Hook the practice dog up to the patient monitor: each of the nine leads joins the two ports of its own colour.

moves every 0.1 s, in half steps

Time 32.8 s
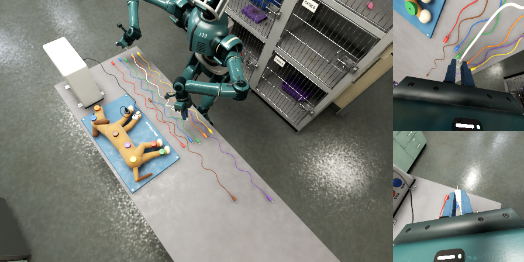C562 R390777555432567529533493594013e423722611 L502776416512593466540526588013e572723426

R454456440506458499500 L393494533510472545500
R449476433506458499500 L391500534510472545500
R448488427506458501500 L388502532510472545500
R447498425506456501500 L388502532508472545500
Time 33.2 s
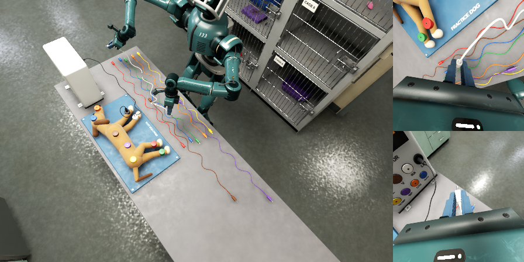C562 R381772543427567513507489599013e423719609 L482775422491596473516528595013e562724426

R447500423506456501500 L390504532508472545500
R447502425506456499500 L390510532508470547500
R448502427504456499500 L394520529510470545500e454522506
R446502430504456499500 L399536526510472545500e457526507
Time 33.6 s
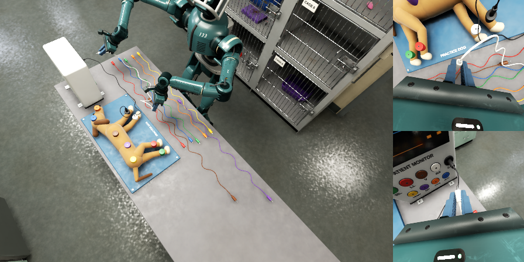C562 R370772527426567492476484596013e421719603 L459777429466590474486522597013e552728427

R445502432506458501500e496500470 L405548524508472545500
R447502442506458501500e497500474 L419550522508472545500
R453500451504458501500 L430544517507472543500
R466502466504466499500 L452532512506478538500
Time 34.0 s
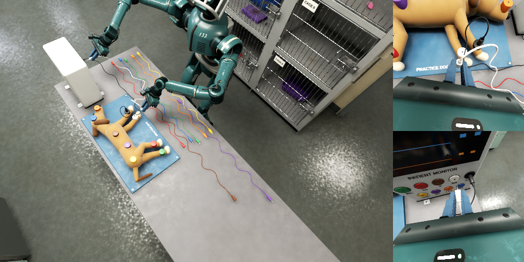C562 R358772513433568471445480581013e421720598 L440787434442576470459505591013e544736429

R479502478504476499500 L469518509504484528500
R492500490502486500500 L486508503501492516500
hold
L500500500500500500500
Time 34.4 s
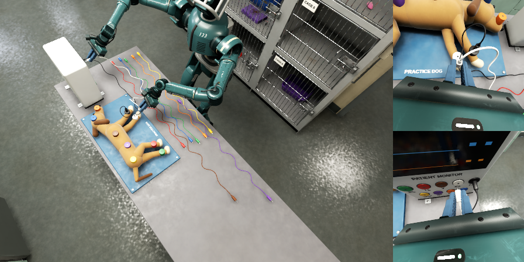C562 R356772511436569467438479576013e420721597 L437789435437570468454500589013e543741429

hold
hold
R497518503502502500500 L484504491
R491536504502502498500 L468506482
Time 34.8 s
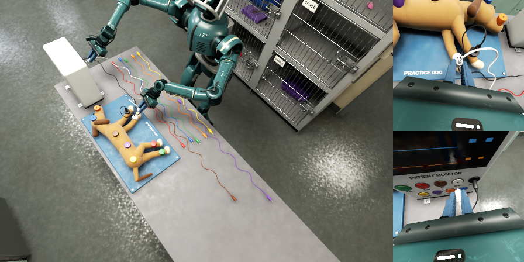C562 R356774511436569468439479576013e420721597 L435789433437571468454500589013e542741429

R484548499503500495500 L459512480
R481544496 L463516481
R482526494502502500500 L477518489
R486508491 L491516496
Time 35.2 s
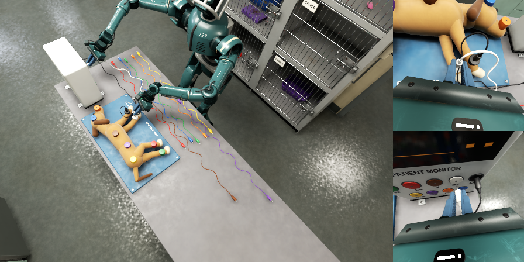C562 R352782510437571469439479576013e419725593 L429792430437571468454500589013e537743432

R490498490 L500516498
R490498492 L502514500
R490500492 L502516500
R490500492 L500516500
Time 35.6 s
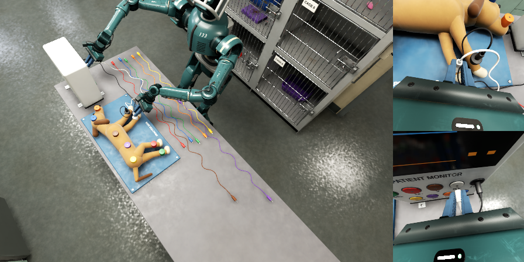C562 R350782509437571469439479576013e419725590 L429795430437570468454500589013e537745432

L500512500
R495502497 L500510500500500498500
hold
hold
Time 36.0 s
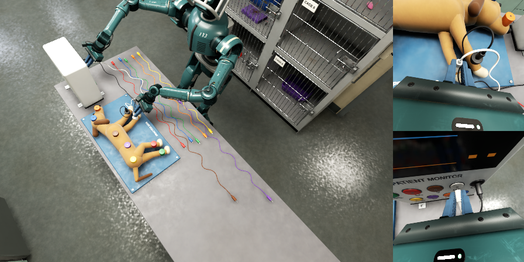C562 R349782508437571469439479576013e419725589 L429796430437570467454500589013e536745432

R491500494 L500514500
R485500489 L500524500
R481500486 L500534500
R478500484 L500542500
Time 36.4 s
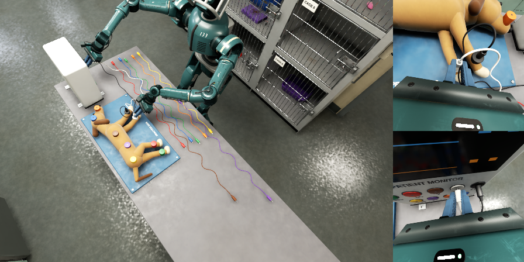C562 R348782507438572470439479576013e419726587 L429797430436569467454500589013e536747432

R475500481 L500544500
R473500479 L500548500
hold
L502546500
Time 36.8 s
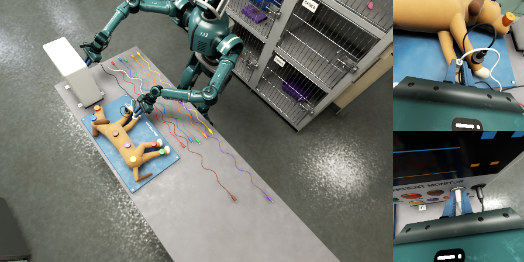C562 R347782507438573470439479576013e419727584 L429798430434567466454500589013e537748433

R488500492 L500528500
R498500498 L500510500
R500500500 L500506500
hold
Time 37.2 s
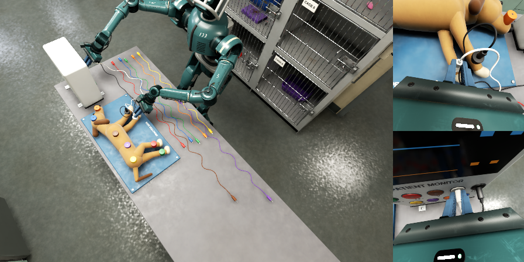C562 R347782507437571469439479576013e419726587 L429798430436570467455500589013e537747432

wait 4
R498500498
hold
hold
R500500500 L502498500e498492500
R502500502 L502494500e500484498
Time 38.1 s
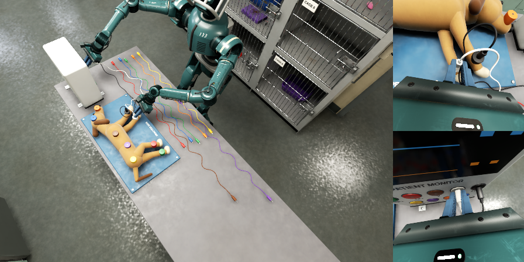C562 R347782507437571469439479576013e419726587 L429798430437570468454500589013e536746432

L502492500e500488498
hold
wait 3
L502498500500500500500
hold
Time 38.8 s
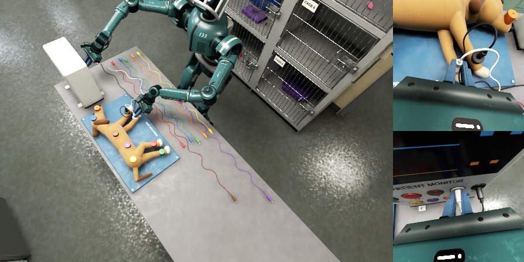C562 R347782507437571469439479576013e419726587 L429798430437571468455500589013e536745432

hold
hold
L500500500
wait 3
R502500502500500498510 L500500500500500500510
R502500502500500498507 L500500500500500500507
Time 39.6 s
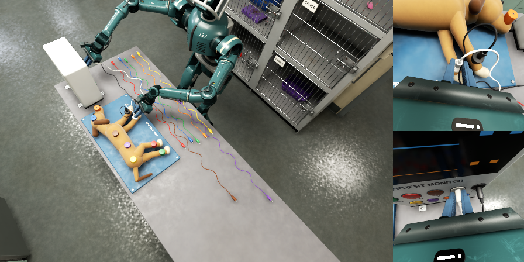C562 R347782507437571469439479576014e419726587 L429798430437571468455500589018e536745432

hold
hold
R502496502 L502498502
R509488506 L509488504
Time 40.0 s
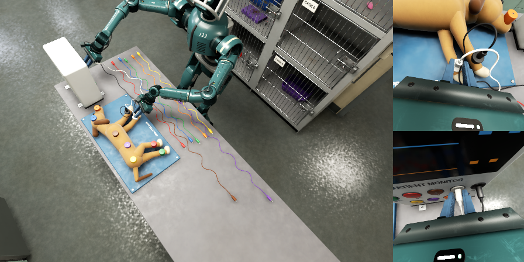C562 R348781507437572469439479576020e419726587 L429797430437571468455500589020e536745432

R521476512 L521474510498500498500
R542458524500508500500 L535458519497504495500
R559448534498518500500 L549448526495510487500
R570452548497530503500 L556444531491518479500
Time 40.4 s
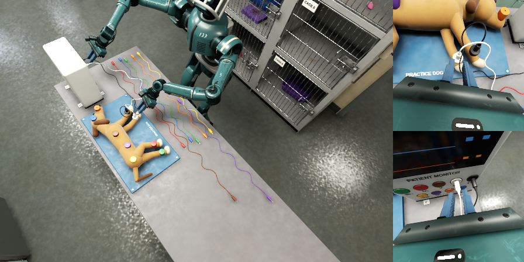C562 R357772513434570474446480581020e420721595 L437788435440574469459505591020e541741430

R574470560496538501500 L554444533488524472500
R578486567496542501500 L552446534485526470500
R576496570496542501500 L551446536487526470500e510444500
R569500565497542503500 L546450533487526468500
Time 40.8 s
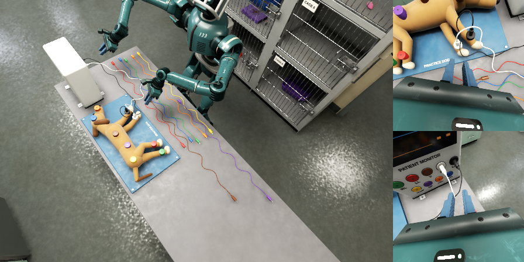C562 R373769527428569491472482594020e422718604 L448777442451582471479521596020e545730429

R557500555497540503500 L539458528487526470500
R541502540498534500500 L527472521491520475500
R526500525498524500500 L517482511492514483500
hold
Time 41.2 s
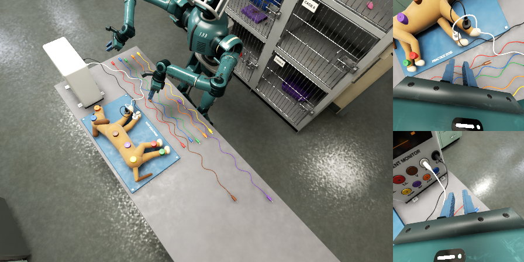C562 R381769534426567505491484598020e422717605 L453772445460587471495530595020e544723430

R503502503500504500500 L502498502
hold
hold
B500501501
B500505506
